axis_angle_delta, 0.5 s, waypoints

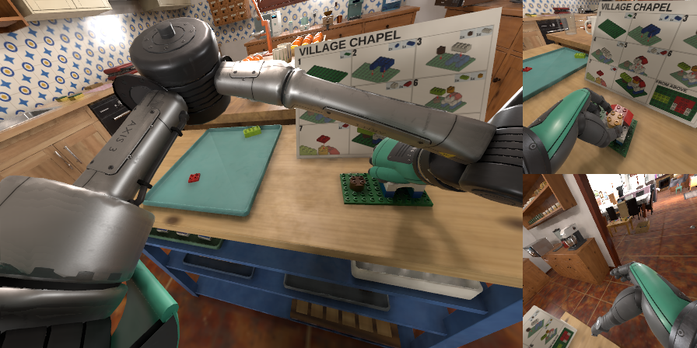R 464 -318 424, 73 43 -54, 50 -86 -1, 96, tips 15 -12 123, 21 106 124, 4 106 125, -13 107 122, -28 104 102. L 572 43 78, 57 -18 -80, -32 -95 -1, 14, tips 22 -27 124, 19 -67 125, 6 -45 62, -10 -43 56, -22 -42 51. Base. Head 38 25. Camera 210 56 346, 55 56 -63, 58 -79 -19

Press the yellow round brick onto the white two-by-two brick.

right position: 0.3 0.0 -0.1; rotation: -0.20 0.98 -0.04 0.1
left position: 0.2 0.0 0.9; rotation: 0.07 0.99 -0.09 0.9; gripper: 0.0; thumb: -0.1 -2.7 -1.0; index: 0.1 2.7 -1.0; middle: 0.0 0.0 0.0; ring: 0.0 0.0 0.0; little: 0.1 0.1 0.1
base: 0.0 0.0 0.0
